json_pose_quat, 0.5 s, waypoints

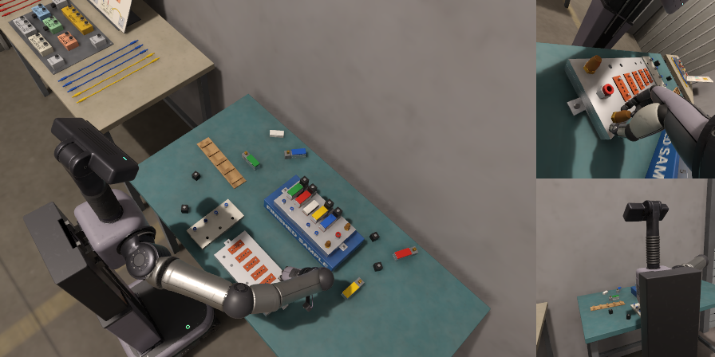R 416 -389 900, 1 -1 -100, -41 91 -1, 15, tips 13 20 105, 12 59 105, 5 36 63, -9 34 55. Base. Camera 66 -663 2323, 33 39 -86, 81 -59 4
{"arm": {"position": [0.416, -0.389, 0.900], "rotation": [0.002, -0.209, 0.978, -0.006], "gripper": 0.015, "thumb": [0.013, 0.020, 0.105], "index": [0.012, 0.059, 0.105], "middle": [0.005, 0.036, 0.063], "ring": [-0.009, 0.034, 0.055]}, "base": [0.000, 0.000, 0.000]}

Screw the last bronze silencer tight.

{"arm": {"position": [0.416, -0.387, 0.900], "rotation": [0.003, -0.585, 0.811, -0.001], "thumb": [0.013, 0.019, 0.105], "middle": [0.005, 0.036, 0.062]}}
